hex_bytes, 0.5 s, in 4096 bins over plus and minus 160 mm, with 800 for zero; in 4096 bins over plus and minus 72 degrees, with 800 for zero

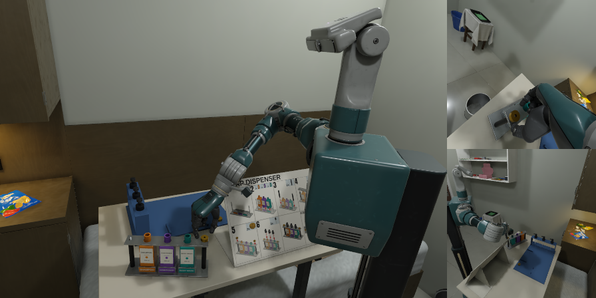R -34 589 769, -4 100 -3, -81 -5 -58, 25, tips 15 19 124, 15 75 125, 6 43 74, -10 41 66, -22 39 59. Base. Camera 741, 2 36 93, 100 -5 0

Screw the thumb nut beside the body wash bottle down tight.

7F87F98C9800800800BBF800800800800800800800800800800800800800800800800800800
